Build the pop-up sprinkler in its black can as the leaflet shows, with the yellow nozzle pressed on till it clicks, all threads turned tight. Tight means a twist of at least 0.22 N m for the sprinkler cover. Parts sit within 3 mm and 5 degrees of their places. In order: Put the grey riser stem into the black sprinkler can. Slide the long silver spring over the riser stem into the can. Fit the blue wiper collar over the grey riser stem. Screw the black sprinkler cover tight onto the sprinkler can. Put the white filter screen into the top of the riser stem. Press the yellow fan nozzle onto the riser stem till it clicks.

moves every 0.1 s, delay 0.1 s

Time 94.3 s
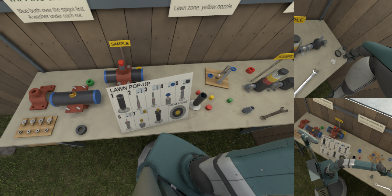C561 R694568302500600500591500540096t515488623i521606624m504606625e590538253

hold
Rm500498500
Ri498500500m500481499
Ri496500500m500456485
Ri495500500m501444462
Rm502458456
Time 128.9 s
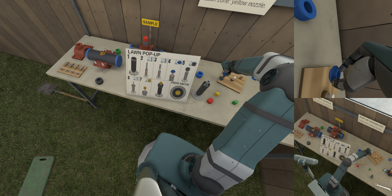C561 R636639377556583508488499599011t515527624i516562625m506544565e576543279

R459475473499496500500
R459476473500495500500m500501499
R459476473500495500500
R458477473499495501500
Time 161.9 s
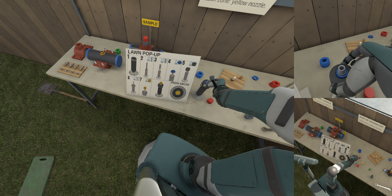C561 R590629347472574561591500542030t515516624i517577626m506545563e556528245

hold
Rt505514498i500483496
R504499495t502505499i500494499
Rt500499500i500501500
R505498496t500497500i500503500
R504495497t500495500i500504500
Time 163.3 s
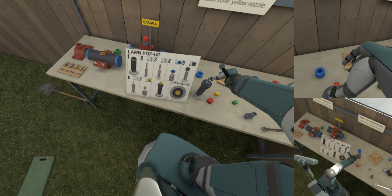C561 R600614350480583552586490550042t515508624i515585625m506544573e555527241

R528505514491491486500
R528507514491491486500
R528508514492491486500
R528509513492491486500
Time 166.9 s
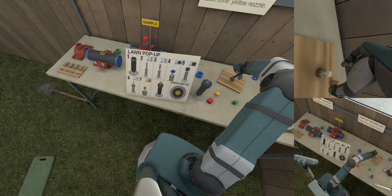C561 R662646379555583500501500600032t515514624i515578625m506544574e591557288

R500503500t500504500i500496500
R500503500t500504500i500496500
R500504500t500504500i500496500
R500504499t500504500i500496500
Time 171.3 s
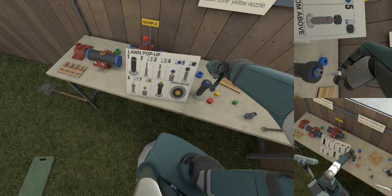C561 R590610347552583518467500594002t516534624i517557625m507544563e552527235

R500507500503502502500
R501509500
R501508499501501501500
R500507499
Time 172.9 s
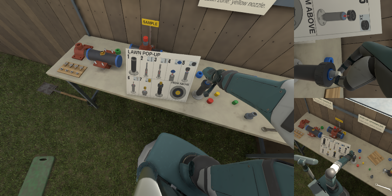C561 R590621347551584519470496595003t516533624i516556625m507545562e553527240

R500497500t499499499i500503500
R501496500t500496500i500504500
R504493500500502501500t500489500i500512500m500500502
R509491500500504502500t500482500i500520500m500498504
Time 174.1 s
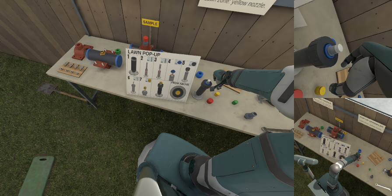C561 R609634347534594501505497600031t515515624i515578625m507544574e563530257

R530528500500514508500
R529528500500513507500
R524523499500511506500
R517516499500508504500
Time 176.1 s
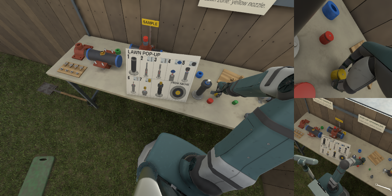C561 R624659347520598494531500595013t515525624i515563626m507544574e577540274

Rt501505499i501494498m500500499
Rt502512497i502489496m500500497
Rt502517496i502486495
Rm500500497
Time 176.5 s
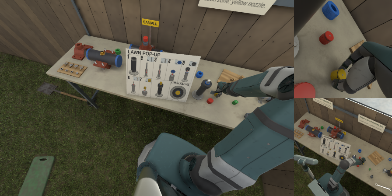C561 R624659347520598494531500595011t515526624i516561625m507544572e577540274

Ri502486495m500500497
R500498500m500500497
R500490500m500500497
R499480500m500500497
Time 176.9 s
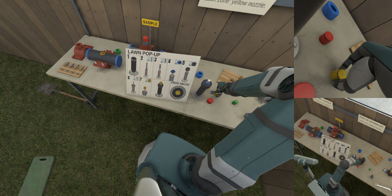C561 R624658347520598494531500595011t515526624i516560625m507544568e576539273

R495468500500499500500
R490459500500498500500m500500497
R484454500500497500500
R478453501500496500500m500500497
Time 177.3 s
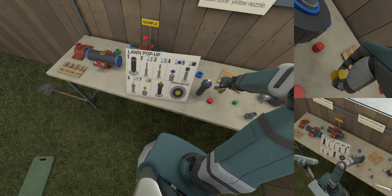C561 R620642347520598494528500596011t515526624i516560625m507544565e569533263

R472455501500495500500
R469458501499494500500
R466461501499493500500
R463463502500492500500
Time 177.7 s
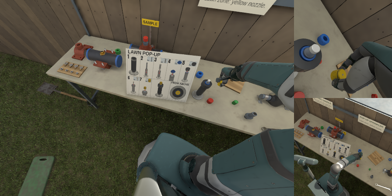C561 R608623347521598496519500598011t515526624i516560625m507544563e560529251

R461468502500492501500
R463474502500493501500
R471486502500494501500
R479497502500495500500
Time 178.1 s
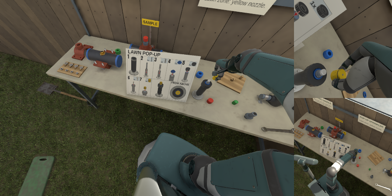C561 R594613348521598498509500600011t515526624i516560625m507544563e555527243

R488502501
hold
hold
hold
hold
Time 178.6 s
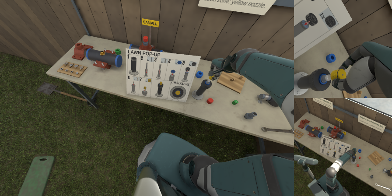C561 R591613348521598499507500600011t515526624i516560625m507544563e554527242

R500502500497502503500
R501505500494504505500
R502507500494504505500
R502508500495503504500
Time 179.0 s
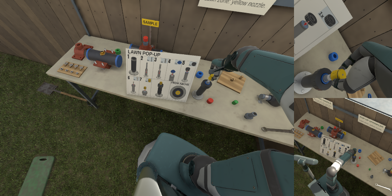C561 R591615347516598492511506599011t515526624i516560625m507544563e555528245

R501506499497502502500
R501506500499501501500
R500506500
R500506500
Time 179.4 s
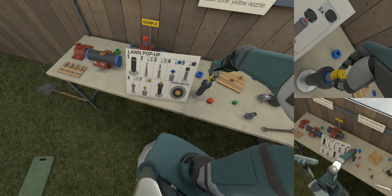C561 R591618347513598489513509599011t515526624i516560625m507544563e556528248

R500506500
R500505500
R500503500
hold
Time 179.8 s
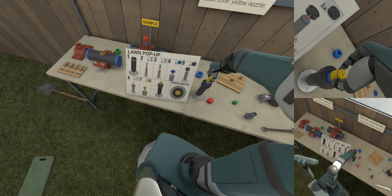C561 R591620347514598489512509599011t515526624i516560625m507544563e557528248

hold
R500501500t504529490i505475490m499500501
R500502500t506544478i508461477
R500503500t507549472i510456470
R501505500t507549471i511454468m500501499
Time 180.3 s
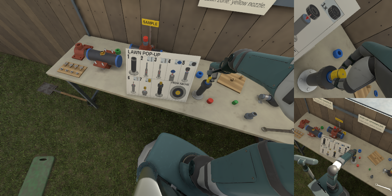C561 R591620347514598489512509599009t515529624i516561625m506544564e557528249

R501508500
R500510500t509547472
R500511500t509546473i511452467
R500514501
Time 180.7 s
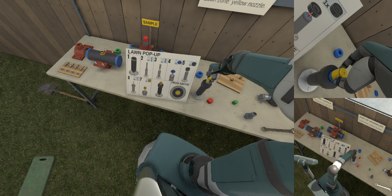C561 R591622348514599490512508599008t513531623i516562625m506545563e557528250

R501516501
R501515501
R501516501
R501517501
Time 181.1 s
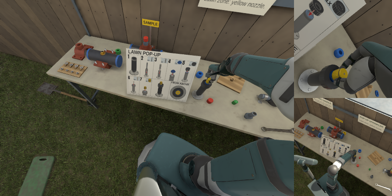C561 R591623348514599490513508599009t512529623i516560624m506545563e558528251

hold
hold
hold
R501509500t508544478i509459475m500500499
R501504500t507538483i507464481
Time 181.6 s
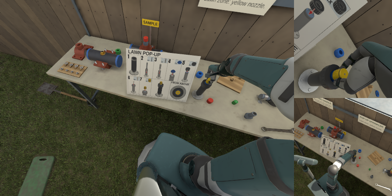C561 R591624348514599490513508599009t512528623i516560624m506545563e558528251

R500500500t506531488i506469486m500501498
R500497500t505525492i504476491
R501495500t504518495i502483494
R501494500t504513497i502488496
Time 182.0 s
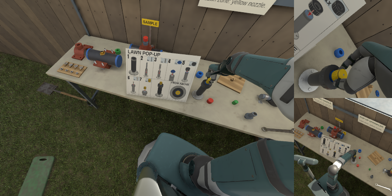C561 R591622347514599489512509599011t513527624i516560625m506546561e557528249

R500495500t503511498i502490497m500499501
Rt502510498i502492498
R500496500t501509498i501492498
Rt500508498i500492498m500500501
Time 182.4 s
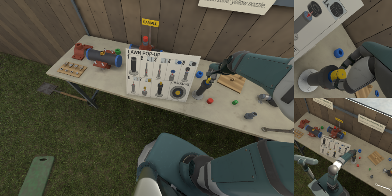C561 R591622347514598489512509599012t514526624i516561626m506545561e557528249

Ri500492498m500500502
Rt500507499
Rt500505499i501494498
Rt500502500i500498500m500500499
R501497499t500499500i500501500
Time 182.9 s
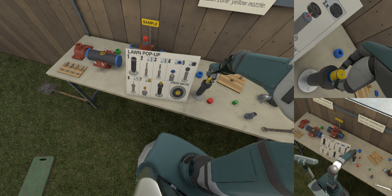C561 R591621347514599489512509599013t514525625i515561626m506545563e557528249

R501496499t500497500i500503500
R500496500t500495499i500505499
R500490500t501485499i500520499m500499505
R500482499t501488500i500518500m500499504
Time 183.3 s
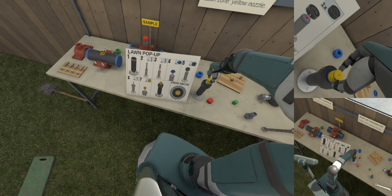C561 R591619347514598489512509599022t514519624i515569626m506545563e556528248

R499473495t501493500i500512500m500499509
R497468490m500499507
R493469482t500501500m500500506
R491473475m500500504
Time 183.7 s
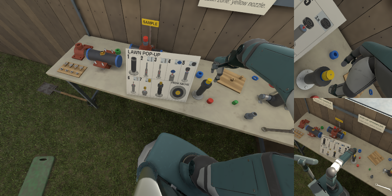C561 R589606343514599490512509599034t515512624i515581626m506543572e553527240

R491480474t500501500
R493487479
R496494489
R499498496
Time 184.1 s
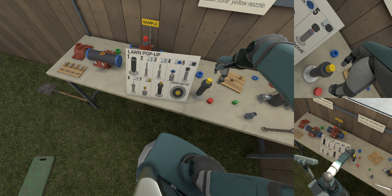C561 R586600335514599490512509599034t515513624i515581626m506543574e550527230

hold
hold
hold
hold
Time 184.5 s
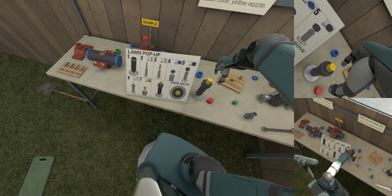C561 R586600335514598489512509599034t515513624i515581626m506543574e550527230

hold
hold
hold
hold
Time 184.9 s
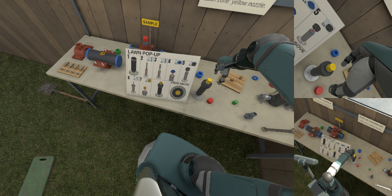C561 R586600335514598489512509599034t515513624i515581626m506543574e550527230

done
